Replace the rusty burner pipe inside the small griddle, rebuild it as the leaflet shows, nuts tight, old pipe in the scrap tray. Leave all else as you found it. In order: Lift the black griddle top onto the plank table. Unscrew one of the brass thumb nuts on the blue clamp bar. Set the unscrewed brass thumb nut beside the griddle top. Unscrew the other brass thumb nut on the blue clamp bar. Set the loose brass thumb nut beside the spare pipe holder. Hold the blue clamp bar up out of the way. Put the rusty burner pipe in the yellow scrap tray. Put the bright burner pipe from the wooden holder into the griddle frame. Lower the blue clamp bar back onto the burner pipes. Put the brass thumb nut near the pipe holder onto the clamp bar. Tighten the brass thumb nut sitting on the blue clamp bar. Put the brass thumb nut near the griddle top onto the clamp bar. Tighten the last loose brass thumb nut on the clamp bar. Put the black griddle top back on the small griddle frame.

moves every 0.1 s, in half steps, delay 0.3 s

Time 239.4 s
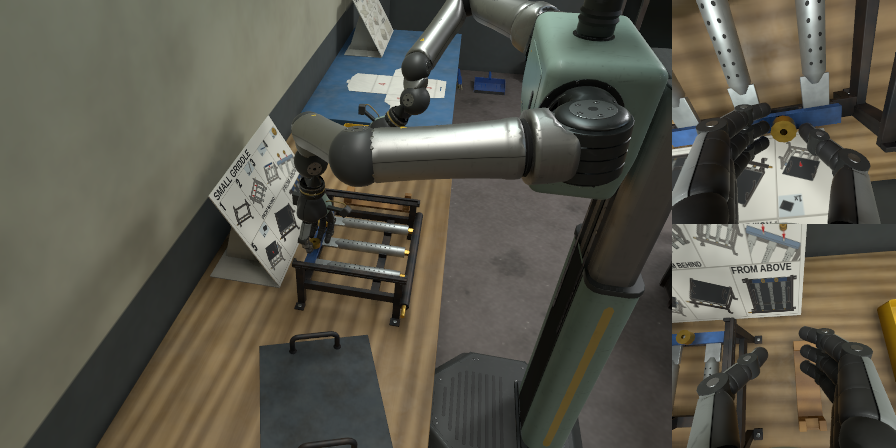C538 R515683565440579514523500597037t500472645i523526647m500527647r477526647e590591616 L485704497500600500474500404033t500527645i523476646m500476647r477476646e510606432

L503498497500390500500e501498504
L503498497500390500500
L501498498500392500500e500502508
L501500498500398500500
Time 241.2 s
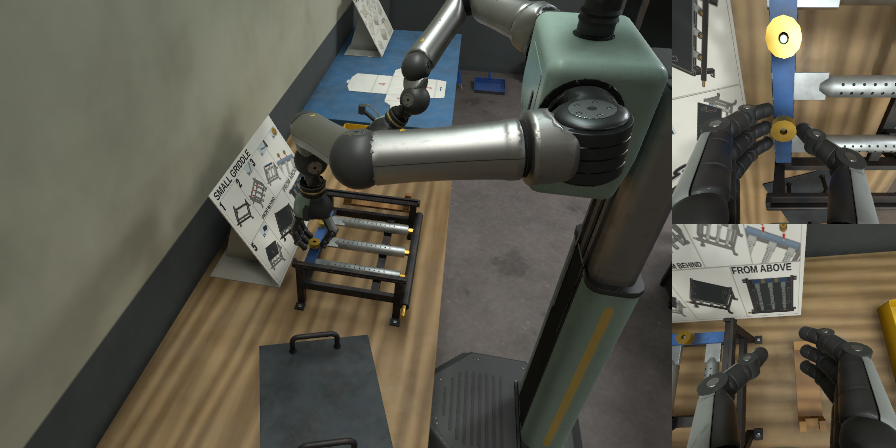C538 R515683565440579514523500597037t500472645i523526647m500527647r477526647e590591616 L485704497500600499595500470028t500523645i523480646m500478647r477481646e510607433

L498498499501524502500t500468481i500512495m500523491r500512495e498488509
L495496497501568502500t500472485i500505499m500527490r500505499e497460511
L493496498500600500500t500477489i500498502m500523493r500498502
L494496500500612500500t500480491i500496503m500521494r500495503e499458519
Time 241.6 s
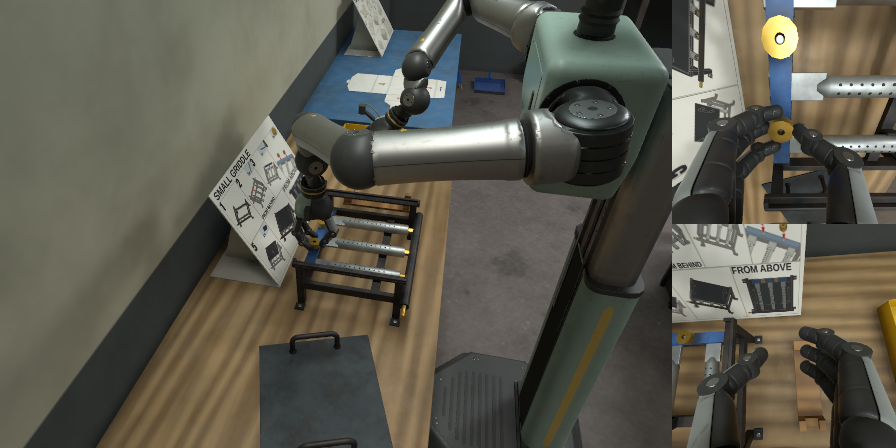C538 R515683565440579514523500597037t500472645i523526647m500527647r477526647e590591616 L486704496500600499595499468023t500516643i523495640m500476647r477496641e510606433

L494496502502612499500t500483493i500495503m500519495r500494503
L497496503502610499500t500486494i500495502m500517495r500494502
L497496503500612500500t500488496i500495502m500515496
L499498504500612500500t500491497i500495502m500514497r500497501
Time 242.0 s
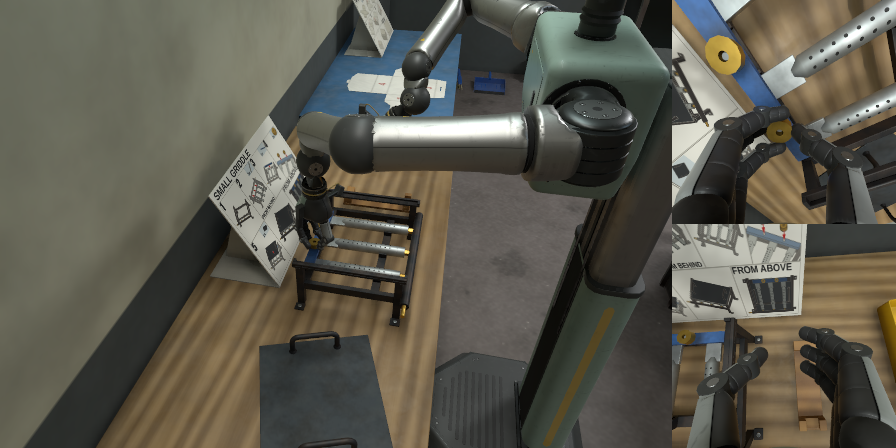C538 R515683565440579514523500597037t500472645i523526647m500527647r477526647e590591616 L486704496499600499558500419023t500517643i523496641m500475647r477496642e509599434

L501498504500612500500i500496501m500516496
L503498503500614500500t500491497m500515496r500498501
L503498503499612498500i500498500m500513496
L502498501501612498500e503496512
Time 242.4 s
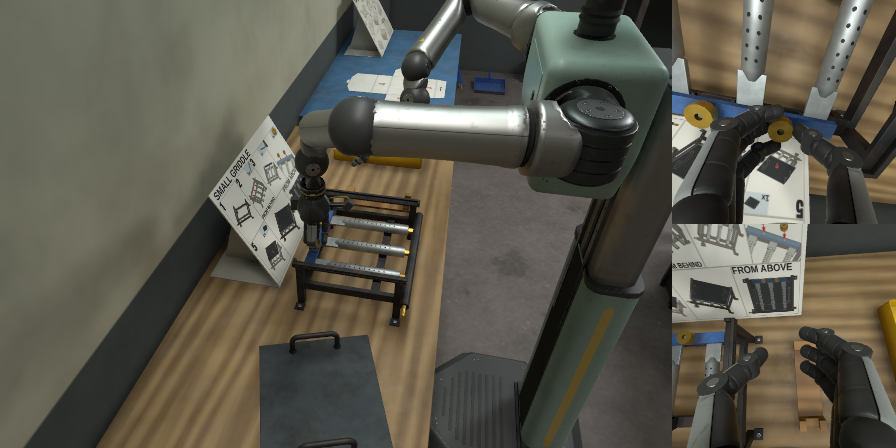C538 R515683565440579514523500597037t500472645i523526647m500527647r477526647e590591616 L485704496499600500480500402024t500518644i523490644m500476647r477490644e509594436

L504498501502612499500e500504500
L506498500502612499500e501504502
L506500500500612500500e499504504
L506500500500614500500e499504504
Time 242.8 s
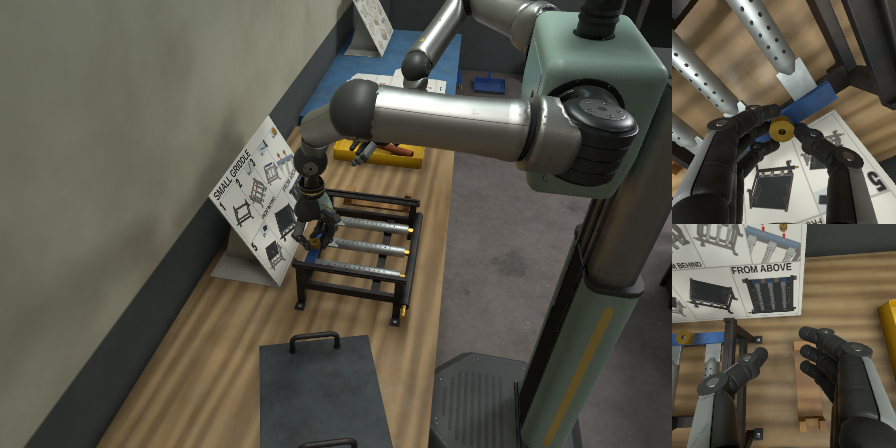C538 R515683565440579514523500597037t500472645i523526647m500527647r477526647e590591616 L485704496500600500414500449025t500520645i523487644m500478647r477489645e510589439

L508500500500614500500t500488496i500501500m500513496e502508506
L508500498499612498500e502508508
L508500498499610498500e500502506
L507500496499614498500e499502504
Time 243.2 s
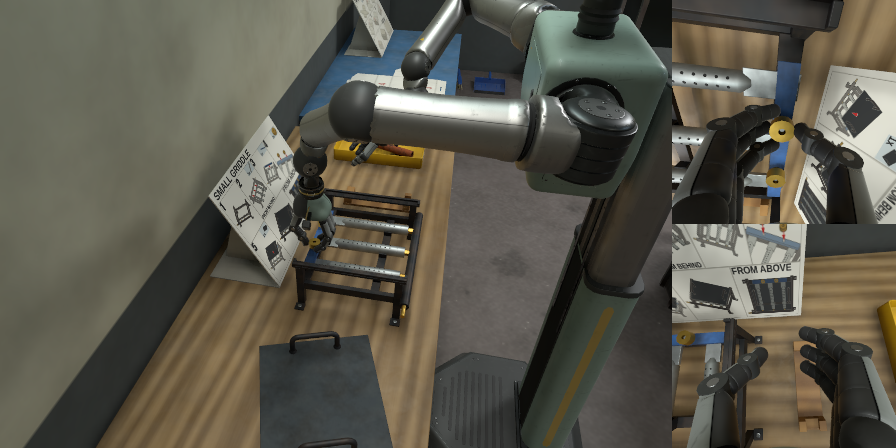C538 R515683565440579514523500597037t500472645i523526647m500527647r477526647e590590616 L485704496500600500404500530024t500520645i523487645m500478647r477489645e510589439

L507500496500614500500e502504506
L507500496500612500500t500489496i500499500m500512496e502506506
L507500494499612498500e499502504
L507500494499610498500e499502504
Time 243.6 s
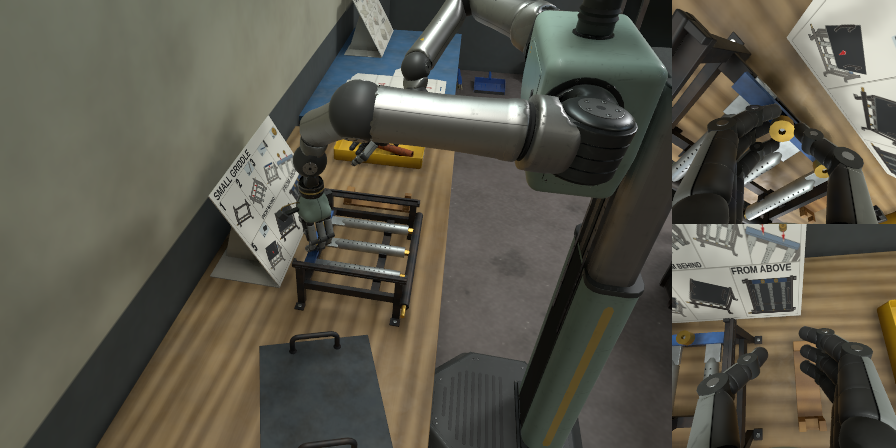C538 R515684565440579514523500597037t500472645i523526647m500527647r477526647e590591616 L485704497500600500468500595024t500520645i523488644m500478647r477489645e510589440

L505500494500612500500e501506504
L505500494500612500500
L503498495500586500500t500488496i500501500m500514496r500501500
L503498495500540500500i500502500
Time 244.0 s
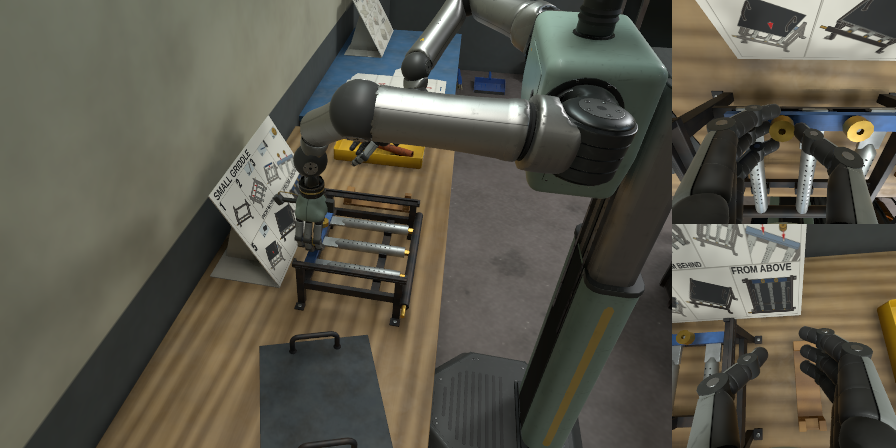C538 R515683565440579514523500597037t500472645i523526647m500527647r477526647e590591616 L485704497500600500548500588024t500520645i523487645m500478647r477489645e510589440

R501498498 Lt500487496m500515496
L500498494500502500500t500488496
Lt500490497i500499500m500513496
Lt500492498m500512497r500499501
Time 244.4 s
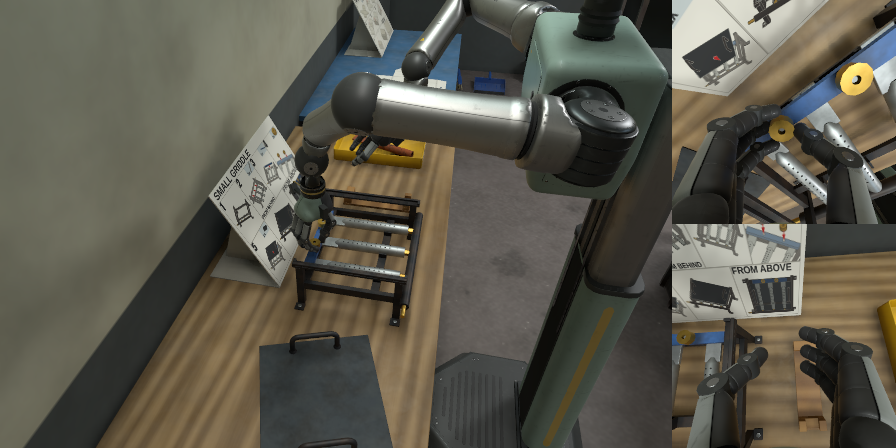C538 R515683565440579514523500597037t500472645i523526647m500527647r477526647e590591616 L486704497500600500584500554024t500519645i523487645m500477647r477489645e511587441

Lt500496498m500506498r500499500
Lt500499500i500501500m500500501r500501500
Lt500500499i500501500m500499500r500500499
Li500499500m500499500r500499500
Lt500500499m500499499r500498500
L501500498t500501500i500498500m500498500r500498500
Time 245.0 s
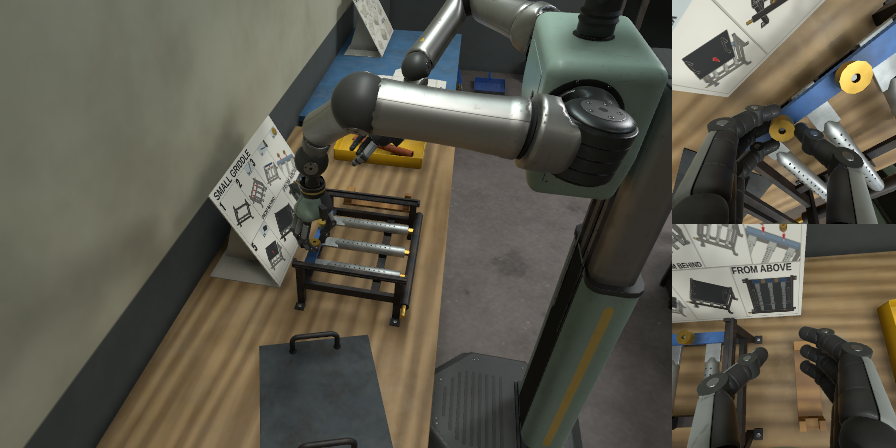C538 R515683565440579514523500597037t500472645i523526647m500527647r477526647e590591616 L486704497500600500585500553027t500521645i523488645m500476648r477489645e511587441

Lt500504500i500494501m500495500r500494501
Lt500505500i500491501m500497500r500490501
Lt500505500i500491501m500499499r500490501
Lt500502500i500494501m500502499r500493501
Lm500503499r500496501
Li500498501
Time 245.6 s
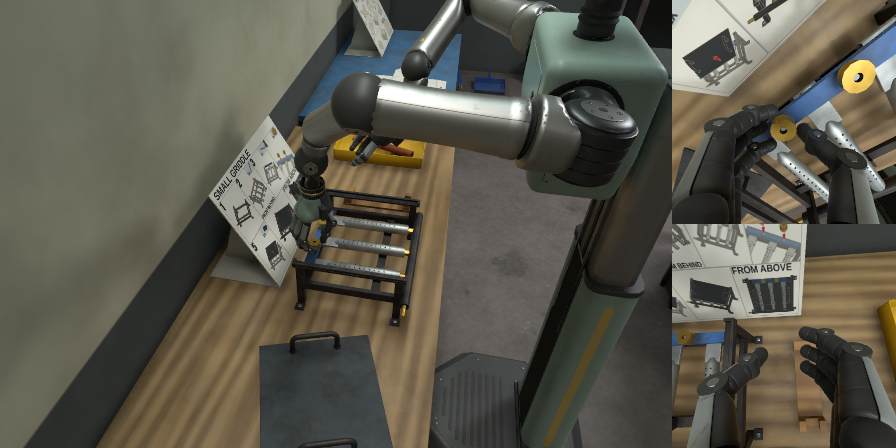C538 R515683565440579514523500597037t500472645i523526647m500527647r477526647e590591616 L485704497500600500584500554034t500524645i523482645m500473648r477483645e511587441

L501498498500476500500
L501498498500432500500
L501498498500402500500
L501498498500392500500
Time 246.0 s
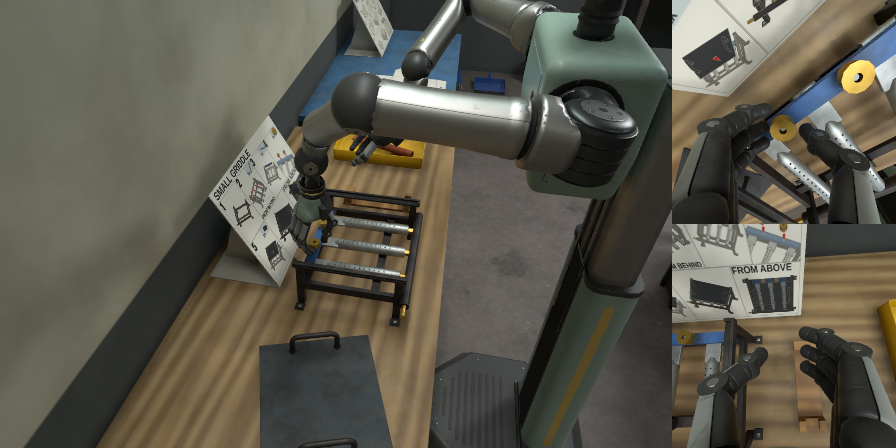C538 R515683565440579514523500597037t500472645i523526647m500527647r477526647e590591616 L485704497500600500580500559034t500527645i523476647m500475646r477476646e511588441

L501498498500390500500
L501498498500390500500
L501498498499392502500
L501498498498392501500
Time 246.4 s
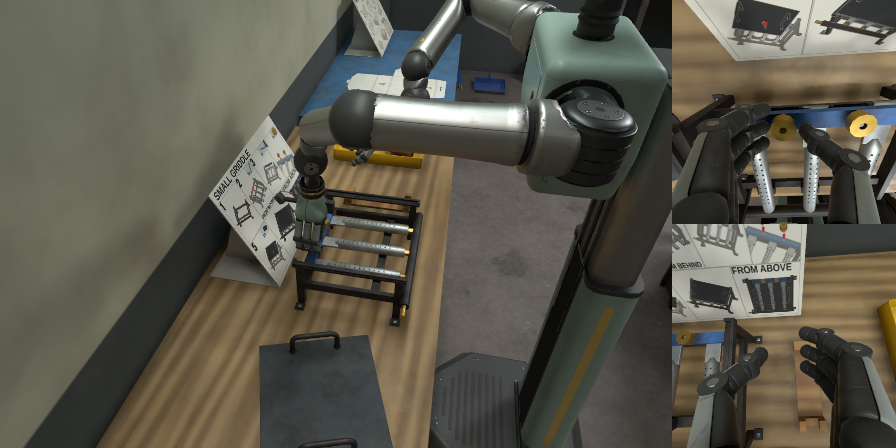C538 R515683565440579514523500597037t500472645i523526647m500527647r477526647e590591616 L485704497501600500515500599034t500527645i523476647m500475646r477476646e510594437

L501498498500392500500
L501498498501392502500
L501498498501392502500e500518500
L501500498500392500500e502508501
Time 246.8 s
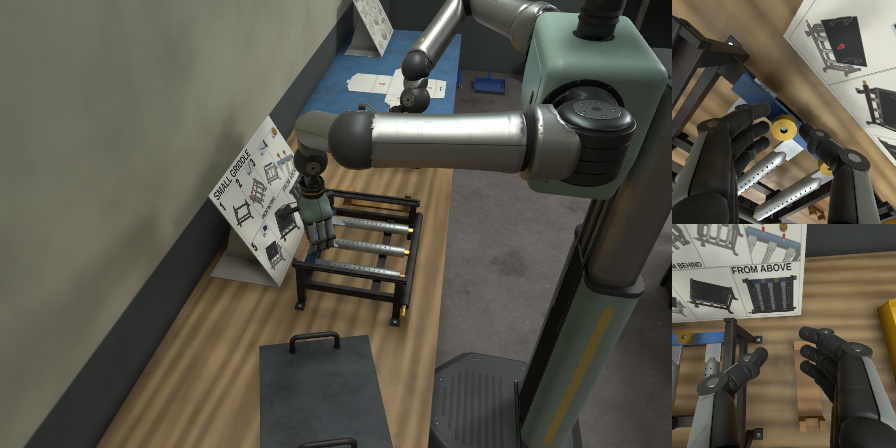C538 R515683565440579514523500597037t500472645i523526647m500527647r477526647e590591616 L485704497501600500446500584034t500527645i523476647m500475646r477476646e509599435

L501498498500392500500e501502504
L503498497500390500500e501504502
L501498498500392500500e501502504
L501498498500392500500
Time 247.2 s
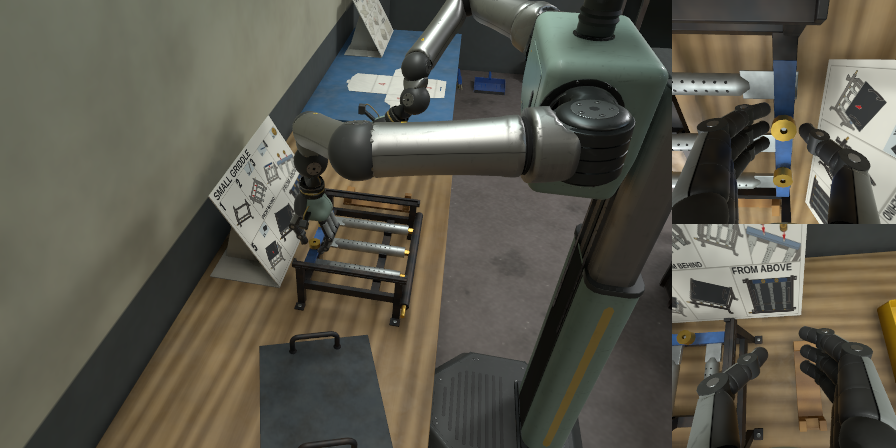C538 R515683565440579514523500597037t500472645i523526647m500527647r477526647e590591616 L485704496500600500400500508034t500527645i523476647m500475646r477476646e509603433

L502498499500392500500
L503500497500390500500e501510504
L501498498501390502500
L502496499501392502500e500500506
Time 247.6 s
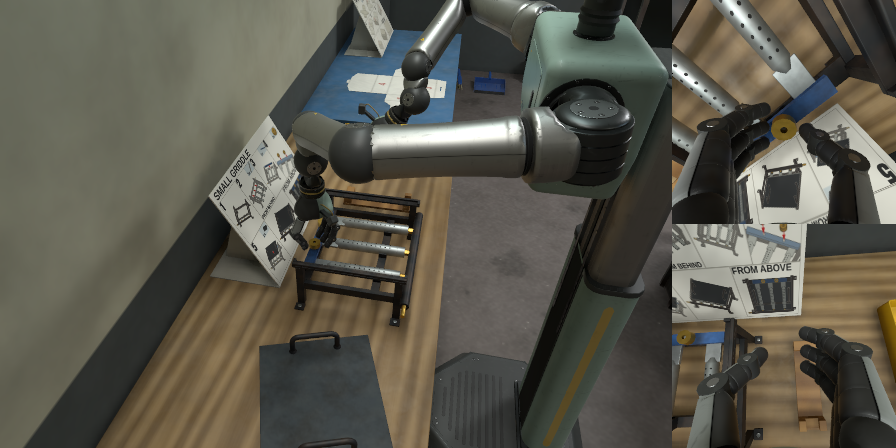C538 R515683565440579514523500597037t500472645i523526647m500527647r477526647e590591616 L485704497500600500420500441034t500527645i523476647m500475646r477476646e510604433

L503500497500392500500e500496508
L501498498500392500500e502500506
L503498497500392500500e500498508
L501498498500390500500e502498501
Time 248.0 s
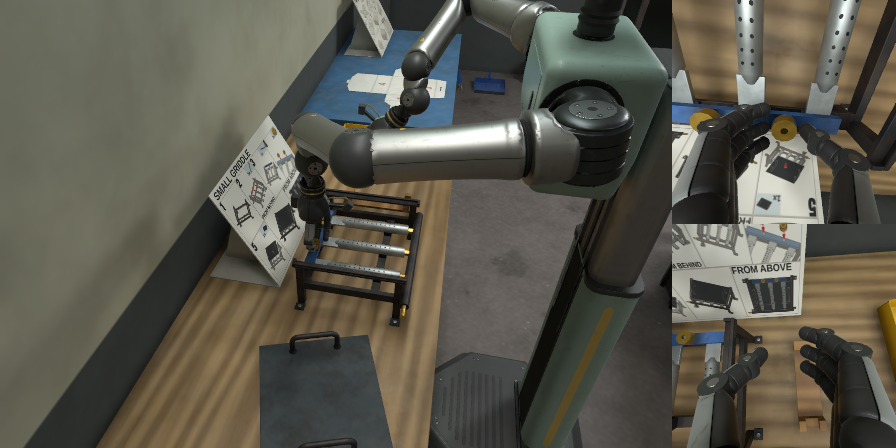C538 R515683565440579514523500597037t500472645i523526647m500527647r477526647e590591616 L485704496499600500489500401034t500527645i523476647m500475646r477476646e510606432

L502498499501392502500e501498504
L501498498500390500500
L501496498500390500500e503518503
L503498497500390500500
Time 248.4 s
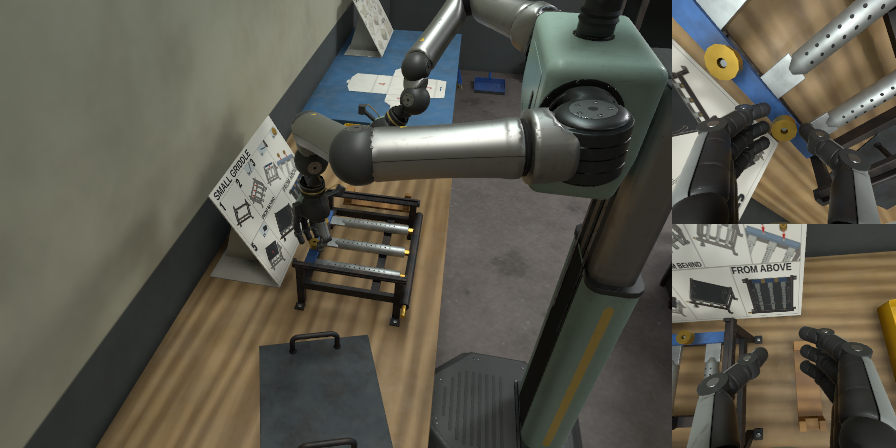C538 R515683565440579514523500597037t500472645i523526647m500527647r477526647e590591616 L485704496500600499573500431034t500527645i523476647m500475646r477476646e510606433

L501498498501418502500
L501500498501460502500
hold
hold
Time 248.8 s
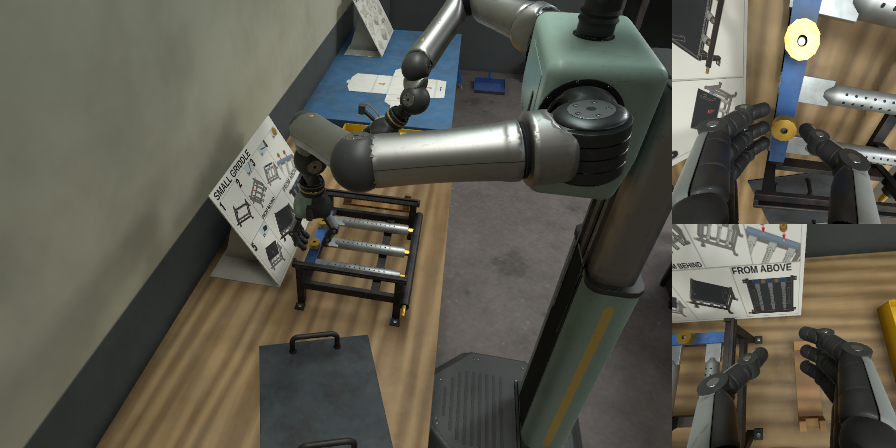C538 R515683565440579514523500597037t500472645i523526647m500527647r477526647e590591616 L485704496500600499600500500034t500527645i523476647m500475646r477476646e510610432

L503498497500500500500
hold
Lt500496500i500504500m500503500r500503500
Lt500493500i500507500m500507500r500507500
Lt500490500i500505500m500509500r500510500
Lt500495500i500505500m500501500r500505500
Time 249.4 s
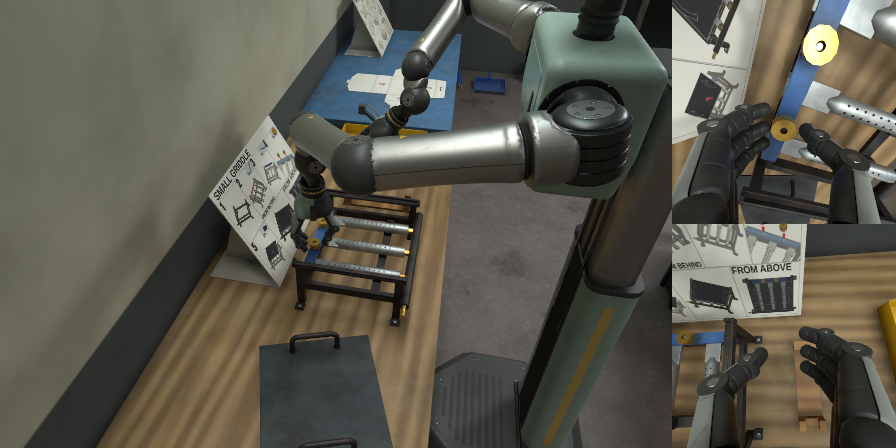C538 R515683565440579514523500597037t500472645i523526647m500527647r477526647e590591616 L485704497500600499600500505033t500527645i523476647m500476646r477476646e510610432

Lt500501500i500505500m500499500r500505500
Lt500483493i500508497m500511496r500506497
Lt500468483i500515494m500520493r500515494
Lt500458472i500520490m500527489r500520490
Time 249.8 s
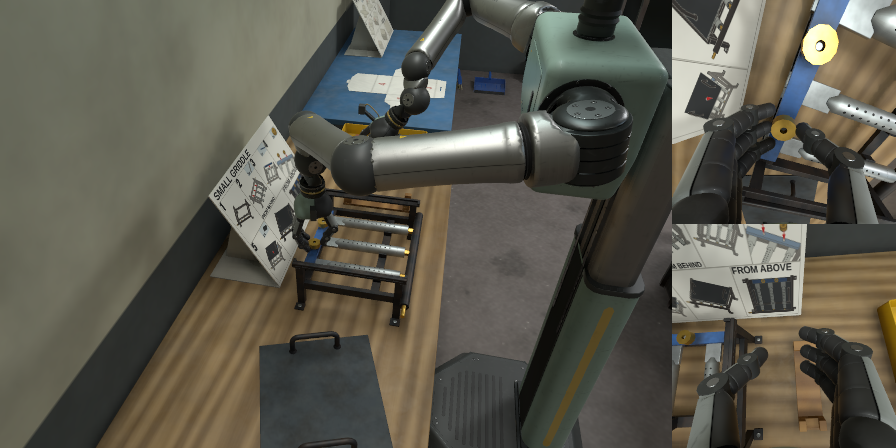C538 R515683565440579514523500597037t500472645i523526647m500527647r477526647e590591616 L485704497500600499600500504026t500522646i523483647m500478647r477484647e510610432

L498498499500524500500t500461475i500515493r500515493
L495498497500568500500m500532487
L491496496502598499500t500466479i500502500m500535486r500502500e496472507
L489496499502608499500t500468480i500499501m500535486r500499501e496464509
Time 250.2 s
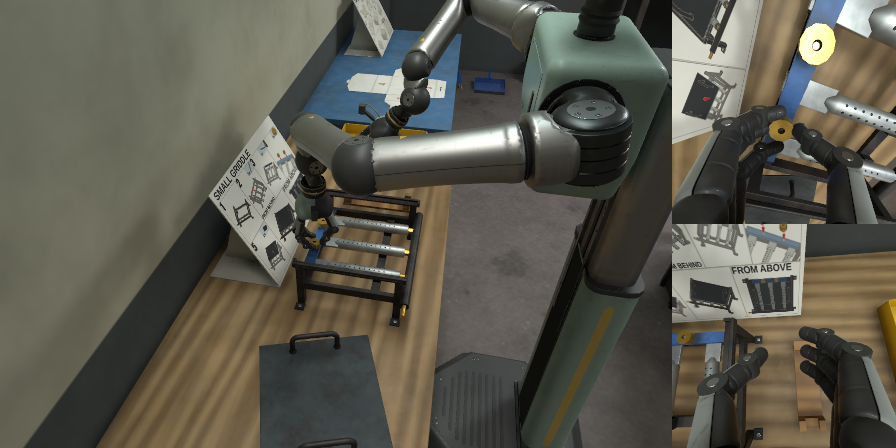C538 R515683565440579514523500597037t500472645i523526647m500527647r477526647e590591616 L486704497500600499600500502022t500516643i523500639m500476647r477501639e510610432

L490496501502610499500t500470482m500534487r500498502e497450518
L492496502502610499500t500471483i500498501m500533487e497450520
L493496504500610500500t500472485i500497502m500532488r500498502e501466518
L495496506500610500500t500473485r500498501e501482516
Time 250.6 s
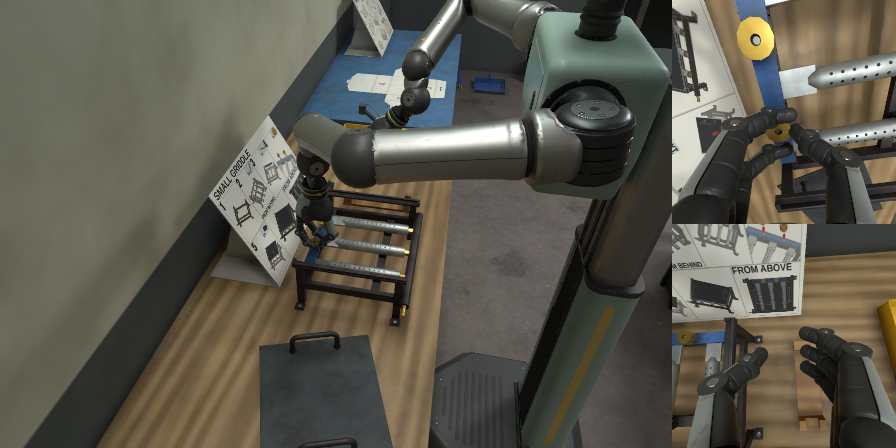C538 R515683565440579514523500597037t500472645i523526647m500527647r477526647e590591616 L487704496500600499583500444022t500514643i523504638m500475647r477505638e510606433

L496496507502610499500t500474486m500531489
L498496507502612499500i500498501m500530489r500498501
L500496508502612499500t500475487e502468522
L502496508500610500500e506466529
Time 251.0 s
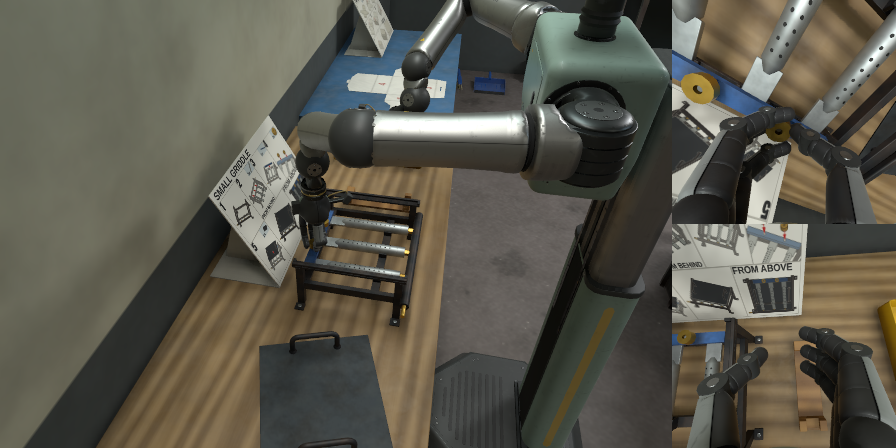C538 R515683565440579514523500597037t500472645i523526647m500527647r477526647e590591616 L485704495500600499506499400022t500515643i523501640m500475647r477502640e509597435

L506496507500610500500
L508496506500610500500t500476488r500499500e503486516
L510498505500612500500m500529489e504500513
L509498504499610498500i500499500m500530489e500502508
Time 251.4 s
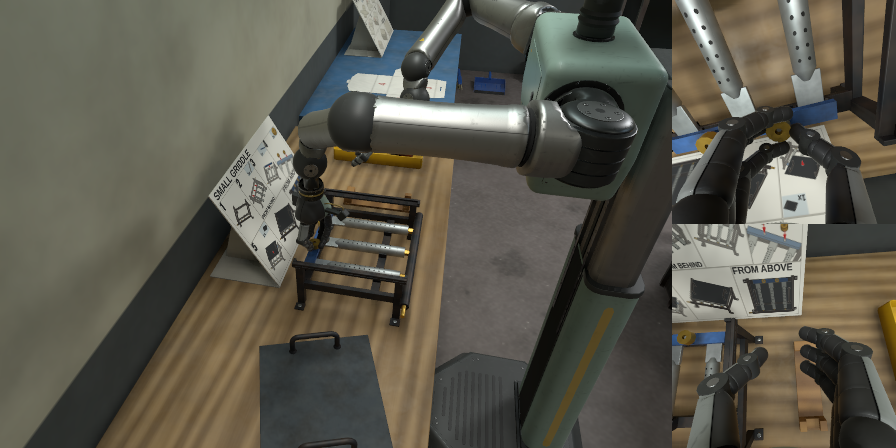C538 R515683565440579514523500597037t500472645i523526647m500527647r477526647e590591616 L484704495500600500438500421022t500515643i523500640m500475647r477501641e510591437

L511496503499610498500t500476488m500528489r500499500e499504504
L511498501499612498500e499508504
L512498499500612500500e502504506
L512498497500612500500e502504506
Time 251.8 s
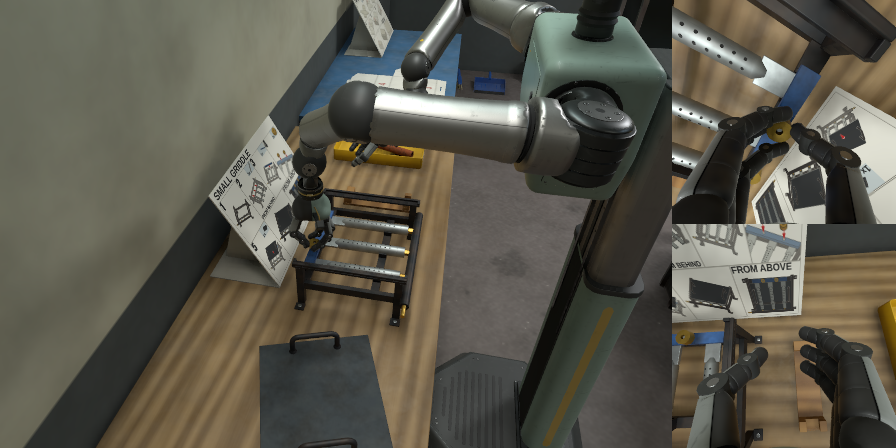C538 R515683565440579514523500597037t500472645i523526647m500527647r477526647e590591616 L484704496500600500400500501023t500516644i523499641m500476647r477501640e510589439

L511498495499610498500e499504502
L510498493499610498500e502504506
L510498493499610498500e499502502
L508498491500612500500e501502504
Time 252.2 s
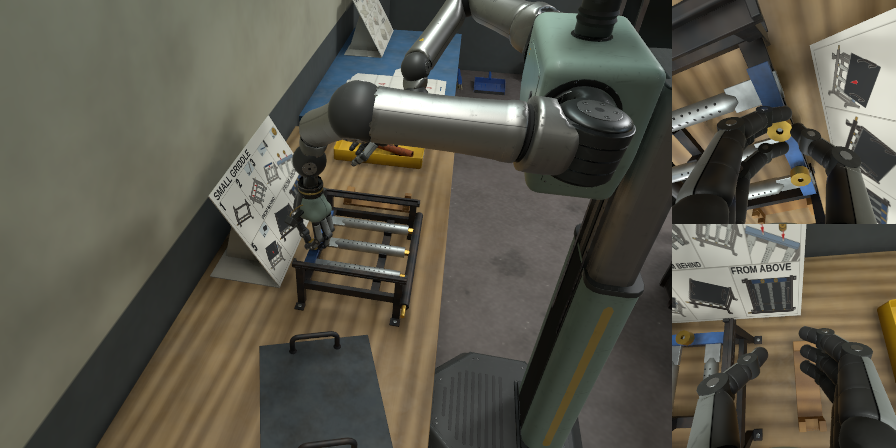C538 R515683565440579514523500597037t500472645i523526647m500527647r477526647e590591616 L484704497500600500434500575023t500516644i523499641m500476647r477500640e510590440

L507498490500612500500e500506500
L505498490500612500500e501504502
L503498489499610498500e502500508
L501498489500612500500
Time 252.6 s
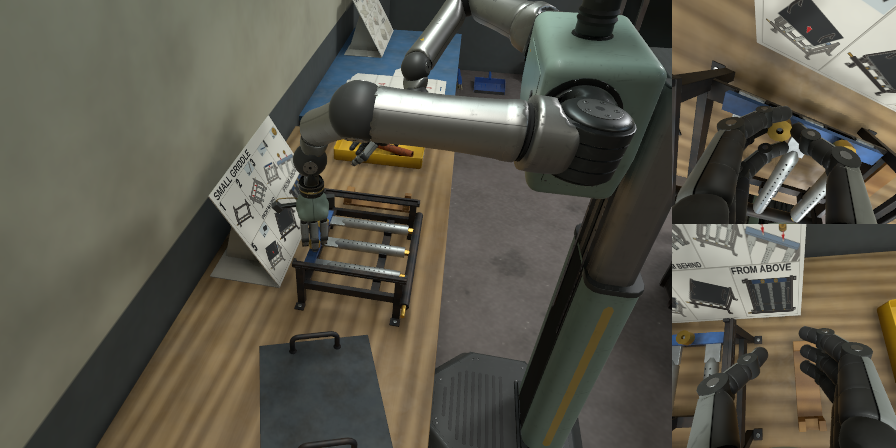C538 R515683565440579514523500597037t500472645i523526647m500527647r477526647e590591616 L485704498500600500510500600023t500516644i523499641m500476647r477500640e510590440

L497498490500586500500
L498498492500542500500
L494498495501512502500t500474487i500501500m500530488
Li500503499m500531488r500501500
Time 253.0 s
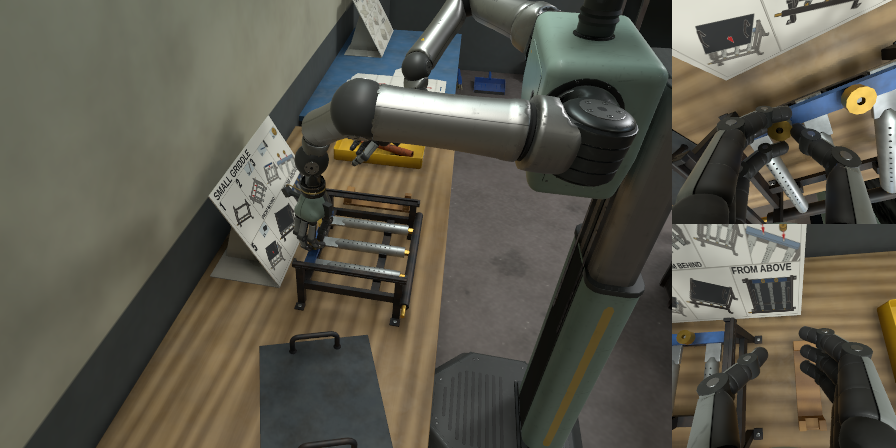C538 R515683565440579514523500597037t500472645i523526647m500527647r477526647e590591616 L486704497501600500578500563023t500516644i523499641m500475647r477500640e511587441

L494498495500502500500
hold
L494498495i500500501
L494498495501512502500t500476488i500498501
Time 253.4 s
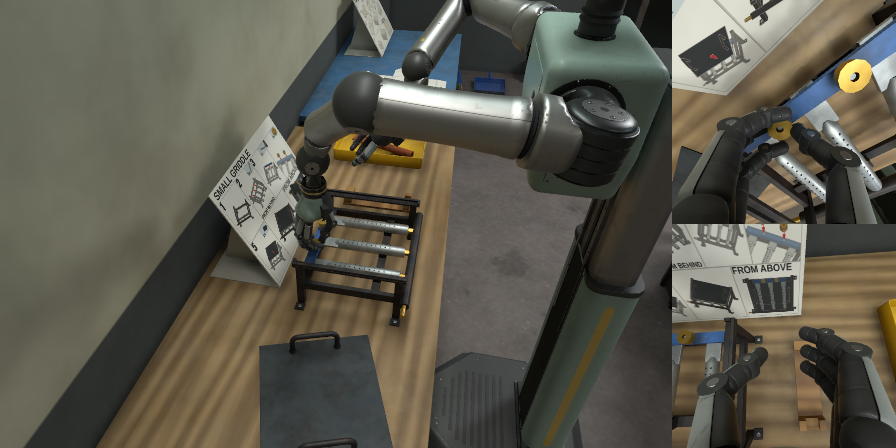C538 R515683565440579514523500597037t500472645i523526647m500527647r477526647e589591616 L486704497500600500584500554023t500516644i523500640m500475647r477500640e511587442

L494498495501536502500
L494498495500538500500t500478490m500529489r500499501
L496498495500520500500r500498501
L496498493
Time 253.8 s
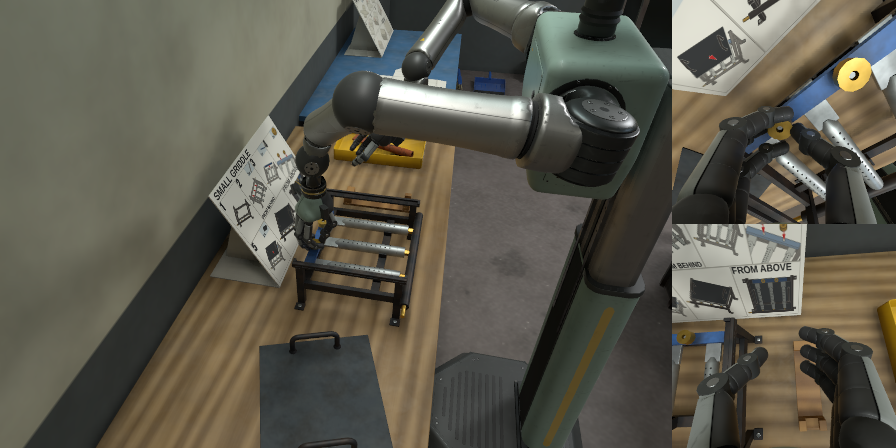C538 R515683565440579514523500597037t500472645i523526647m500527647r477526647e590591616 L486704497501600499586500551023t500516644i523501641m500475647r477501640e511587442

Lt500479490i500499500m500528489
hold
L501498498500500500500
hold
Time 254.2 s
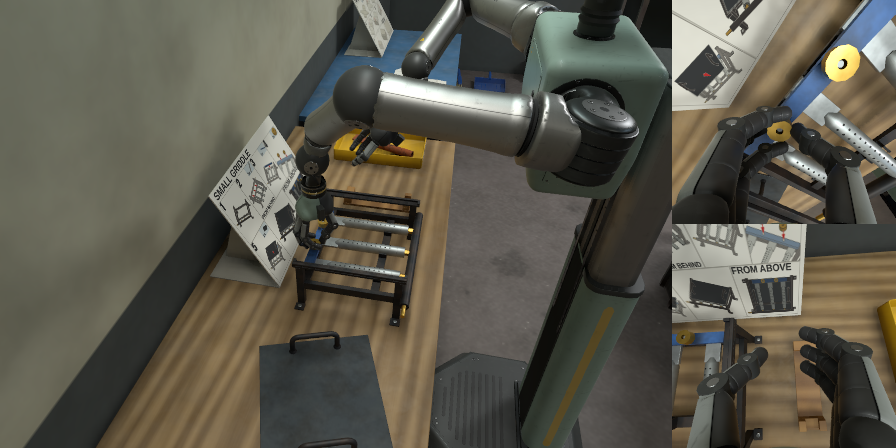C538 R515683565440579514523500597037t500472645i523526647m500527647r477526647e590591616 L486704497500600499593500536023t500516644i523499641m500476647r477499641e511585443

hold
hold
L501498498500500500500
hold
hold
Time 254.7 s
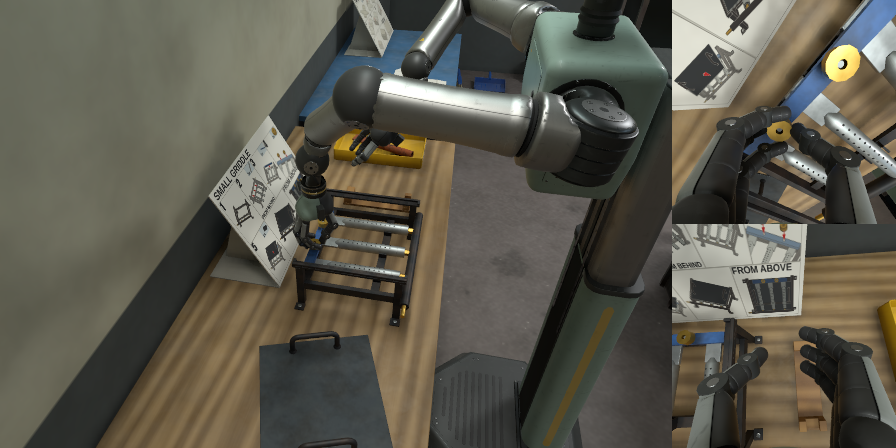C538 R515683565440579514523500597037t500472645i523526647m500527647r477526647e590591616 L486704497501600499593500536023t500516644i523498641m500475647r477499641e511585443

hold
Lt500485494m500521493
Lt500496499m500506499
Lt500501500m500499500
Li500499500r500499500
Lt500501499i500498500r500498500
Li500498500m500500499r500498500
Lt500503500i500496501m500497500r500496501
Lt500508500i500487503m500494499r500487503
Lt500510500i500482504m500494499r500481504
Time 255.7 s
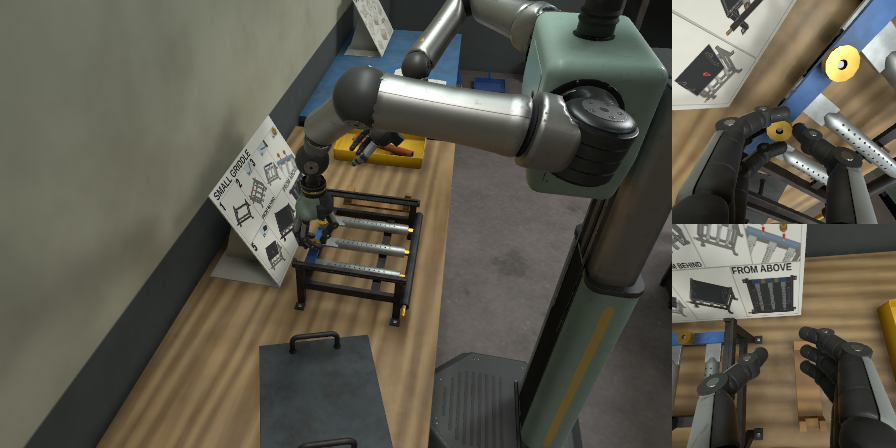C538 R515683565440579514523500597037t500472645i523526647m500527647r477526647e590591616 L486704497501600499593500536027t500518644i523497641m500473648r477498641e512585443

Lt500507501i500483504m500497500r500482504
Li500489503m500501500
Li500494501r500494501
L501494498i500497501m500503500r500497501
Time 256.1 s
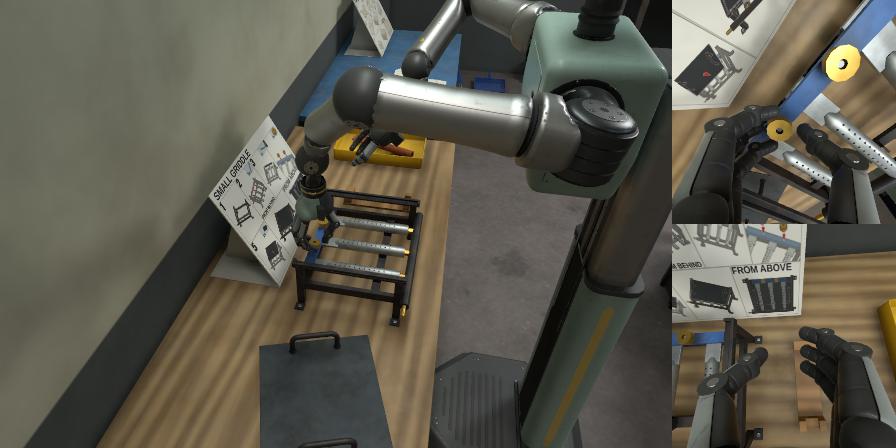C538 R515683565440579514523500597037t500472645i523526647m500527647r477526647e590591616 L486704497501600499593500536040t500526644i523483644m500468647r477484645e512585443

L499474496501502502500m500503500
L496452493m500504500r500498500
L497432490502498501500i500499500r500499500
L499430490502490501500
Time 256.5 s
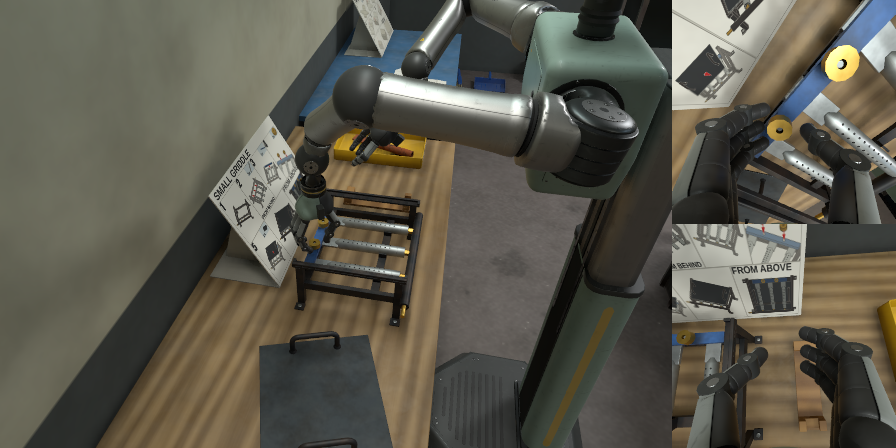C538 R515683565440579514523500597037t500472645i523526647m500527647r477526647e590591616 L486702497500600499593500535040t500528645i523475647m500470647r477475647e512584443

L501450489504480505500
L502474491505470509500m500501500
L500486494505466509500
L500488494507464508500
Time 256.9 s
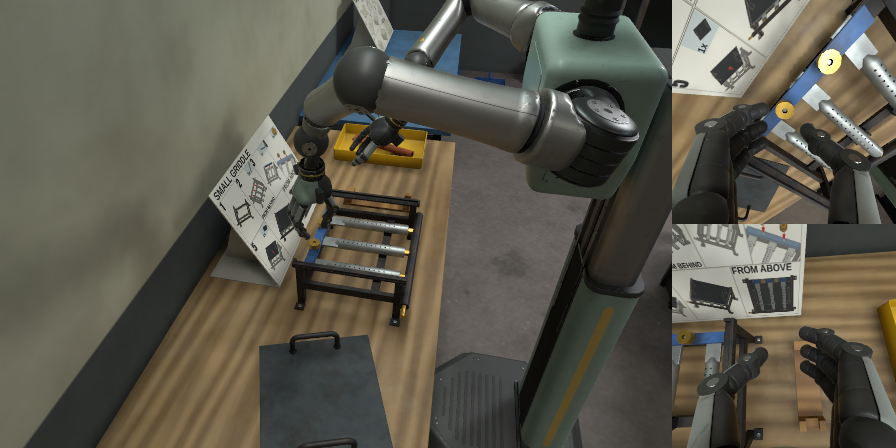C538 R515683565440579514523500597037t500472645i523526647m500527647r477526647e590591616 L485690496498600501592501540037t500528645i523474647m500473647r477474647e512576438

L502486491507464510500
L501486489507466510500
L501486489505466511500
L501486489505468509500
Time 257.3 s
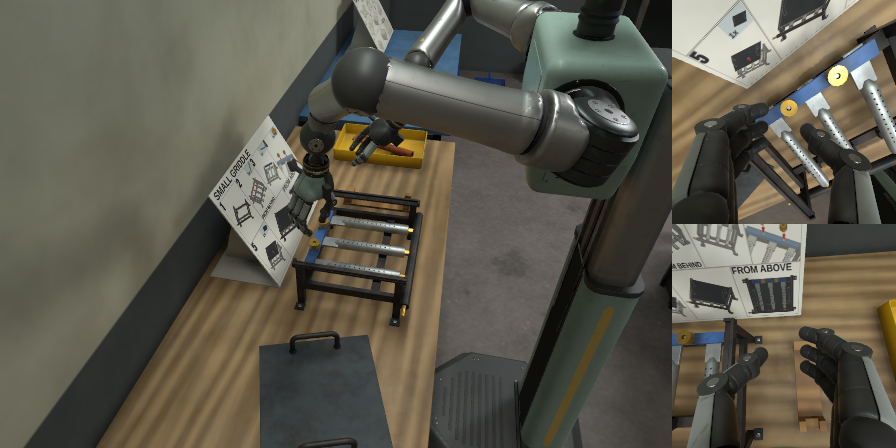C538 R515683565440579514523500597037t500472645i523526647m500527647r477526647e590591616 L485687495491600504578505563036t500528645i523474647m500474647r477474647e511574433

L502488493504474507500
L500490494504480505500
hold
L501498498501498502500
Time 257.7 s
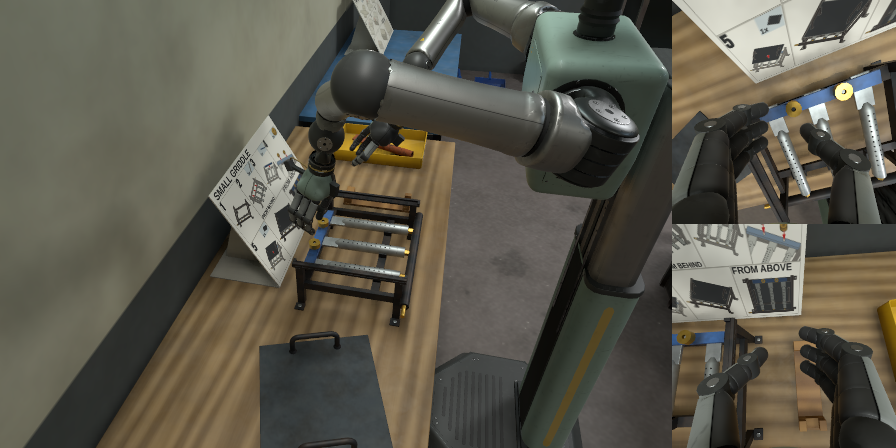C538 R515683565440579514523500597037t500472645i523526647m500527647r477526647e590591616 L484684493483598505560507580036t500528645i523474647m500474647r477474647e511573428

hold
hold
B499501500
B495507500
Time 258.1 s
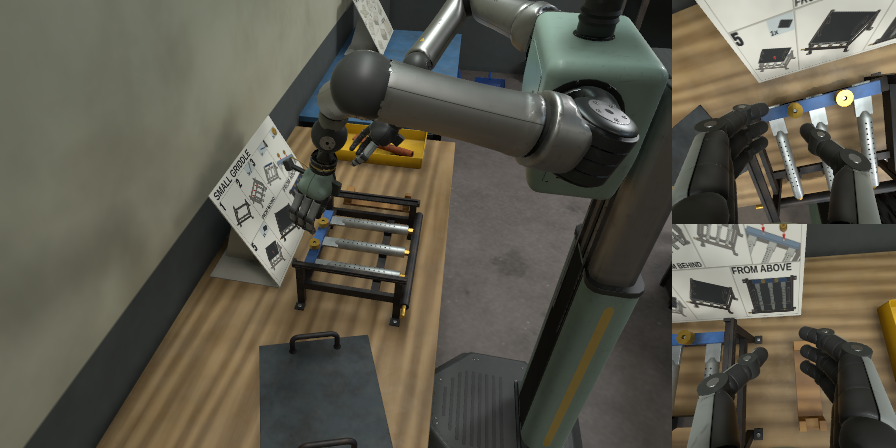C538 R515683565440579514523500597037t500472645i523526647m500527647r477526647e590591616 L484683493480598505554507584036t500528645i523474647m500474647r477474647e511573427

B487519500
B479531500
B473540500
B468546500
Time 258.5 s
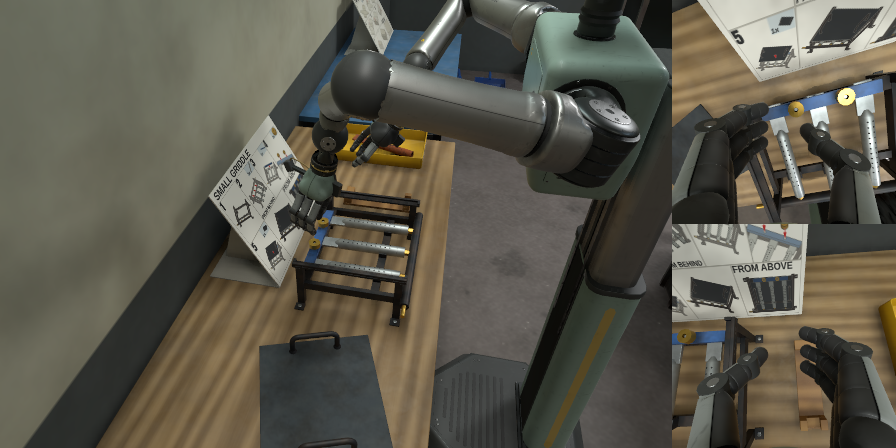C538 R516684563440579514523501597037t500472645i523526647m500527647r477526647e591591612 L485684490481598504554508584036t500528645i523474647m500474647r477474647e512573423

B467548500
B468546500
B473540500
B478531500
